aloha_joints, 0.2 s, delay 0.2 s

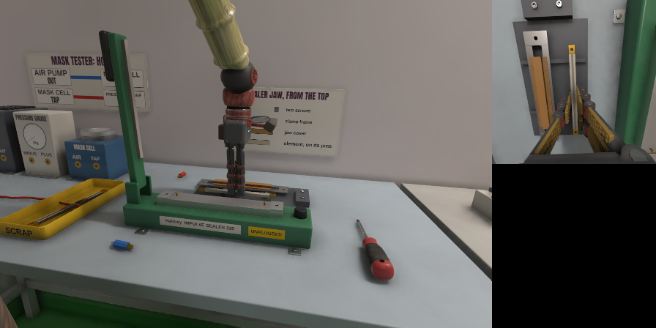R joints 29 35 29 72 0 43 -106, 620 -321 38, 0 0 -100, -98 22 0, 11. Torso joints 268. Base. Camera -34 -313 296, 96 -4 -29, -4 -100 3
[0.500, 0.616, 0.514, 1.250, 0.002, 0.752, -1.854, 0.08, 0.268, 0.000, 0.000, 0.000]

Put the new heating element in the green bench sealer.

[0.500, 0.604, 0.509, 1.255, 0.002, 0.765, -1.853, 0.00, 0.268, 0.000, 0.000, 0.000]
